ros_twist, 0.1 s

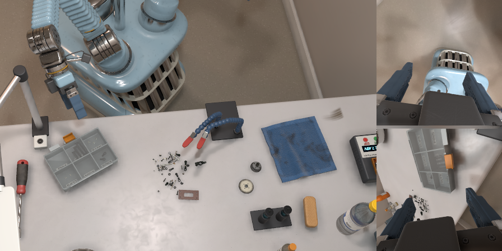R 269 -555 125, 61 -22 -77, -72 26 -64, 94. L 424 203 126, 0 0 -100, 0 -100 0, 94. Camera 825 -997 1429, -18 42 -89, 80 59 11

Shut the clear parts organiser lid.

right_twist: {linear: {x: -0.005, y: 0.000, z: 0.002}, angular: {x: 0.00, y: 0.00, z: 0.00}}
right_gripper: {position: 0.094}
left_twist: {linear: {x: 0.000, y: 0.000, z: 0.000}, angular: {x: 0.00, y: 0.00, z: 0.00}}
left_gripper: {position: 0.094}
